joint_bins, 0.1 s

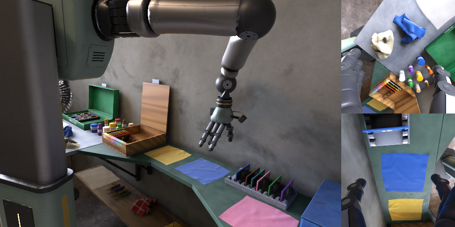R joints 97 101 -121 117 -69 -12 -50, 291 -511 141, 1 0 -100, -90 44 -1, 123, tips 0 -71 145, 23 102 130, 0 69 147, -23 103 129. L joints 137 75 -134 132 -84 9 -22, 367 371 303, -1 0 -100, 97 25 -1, 126, tips 0 76 145, 23 -74 147, 0 -74 147, -23 -74 147. Torso joints 879. Base. Camera -543 -585 454, 92 32 -24, 33 -94 2

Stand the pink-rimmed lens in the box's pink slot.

132 134 126 117 128 131 112 249 128 128 128 128 128 128 128 128 128 128 128 128 127 128 128 128 129 127 128 255 128 128 128 128 128 128 128 128 128 128 128 128 129 128 128 128
